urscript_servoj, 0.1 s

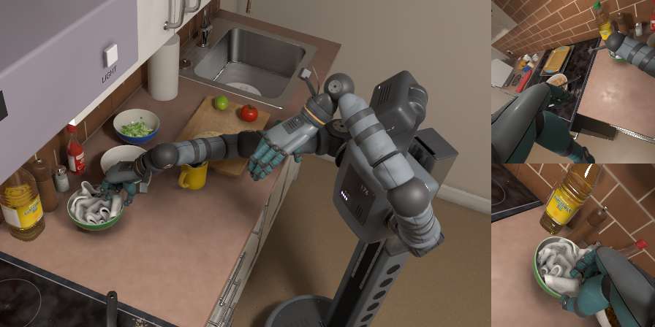R joints 87 15 -55 31 27 -74 48, 688 -267 94, 8 -6 -99, 81 -58 10, 21, tips 15 22 125, 15 72 125, 6 43 74, -10 40 66, -22 39 59. L joints 144 11 -85 76 104 -102 68, 382 -19 366, 0 0 -100, -100 0 0, 96, tips 15 12 123, 21 -106 124, 4 -106 125, -13 -107 122, -28 -104 102. Torso joints 700. Camera 868 664 1116, -38 -63 -68, -90 41 12
servoj([1.5208, 0.2551, -0.9618, 0.5342, 0.4764, -1.2934, 0.8318]) # right
rq_move(200) # right
set_thumb([0.015, 0.022, 0.125]) # right
set_index([0.015, 0.072, 0.125]) # right
set_middle([0.006, 0.043, 0.074]) # right
set_ring([-0.010, 0.040, 0.066]) # right
set_little([-0.022, 0.039, 0.059]) # right
servoj([2.5123, 0.1972, -1.4769, 1.3330, 1.8206, -1.7823, 1.1781]) # left
rq_move(0) # left
set_thumb([0.015, 0.012, 0.123]) # left
set_index([0.021, -0.106, 0.124]) # left
set_middle([0.004, -0.106, 0.125]) # left
set_ring([-0.013, -0.107, 0.122]) # left
set_little([-0.028, -0.104, 0.102]) # left
set_torso([0.700])

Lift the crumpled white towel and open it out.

servoj([1.4938, 0.2677, -0.9622, 0.5664, 0.4696, -1.2902, 0.8504]) # right
rq_move(196) # right
set_thumb([0.015, 0.020, 0.124]) # right
set_index([0.015, 0.073, 0.125]) # right
set_middle([0.006, 0.043, 0.073]) # right
set_little([-0.021, 0.039, 0.059]) # right
